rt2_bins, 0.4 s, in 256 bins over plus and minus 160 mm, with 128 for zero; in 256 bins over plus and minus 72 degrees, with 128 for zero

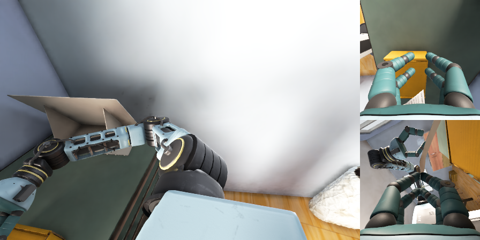R 453 -64 1011, -7 100 1, -34 -1 -94, 0, tips 19 -5 131, 19 6 131, -19 5 130, -19 -6 130. L 526 132 974, 2 0 -100, 100 3 2, 20, tips 18 18 131, 19 -18 131, -19 -18 131, -19 18 131. Base. Head -80 38. Camera 69 -87 1339, 14 -78 -62, -98 -17 0

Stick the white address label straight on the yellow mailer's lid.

0 128 129 128 128 128 128 255 128 128 128 128 128 128 128 128 128 128 128 128 128 129 128 128 128 128 209 128 128 128 128 128 128 128 128 128 128 128 128 128 128 128 128 128
